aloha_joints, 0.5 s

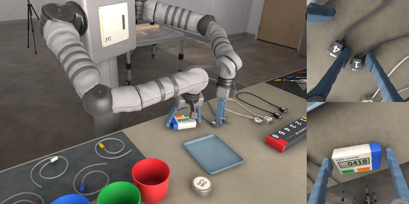R joints 58 24 -71 91 -135 109 72, 463 -22 24, -25 24 -94, -70 -71 0, 124. L joints 78 23 -96 79 -126 93 -144, 581 103 17, -1 0 -100, -12 99 0, 38. Camera 826 -817 596, -47 74 -49, 84 54 0
[1.367, 0.408, -1.677, 1.380, -2.206, 1.625, -2.509, 0.31, 1.016, 0.411, -1.232, 1.592, -2.350, 1.907, 1.249, 1.00]

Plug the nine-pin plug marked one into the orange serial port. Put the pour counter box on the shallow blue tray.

[1.362, 0.414, -1.672, 1.387, -2.208, 1.616, -2.504, 0.00, 1.013, 0.411, -1.233, 1.591, -2.352, 1.903, 1.250, 0.68]
